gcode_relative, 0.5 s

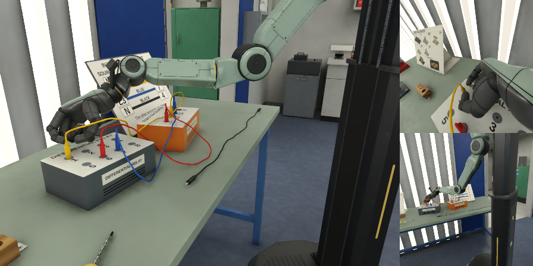R 816 188 122, 11 72 -68, 97 -24 -9, 10, tips 22 36 129, 24 78 131, 8 52 89, -13 49 79. Base. Camera 584 905 400, -11 -93 -34, -99 12 0

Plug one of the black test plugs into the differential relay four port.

G91 G1 X-47.4 Y-1.8 Z67.2 A-7.3 B1.0 C0.3 S9.9
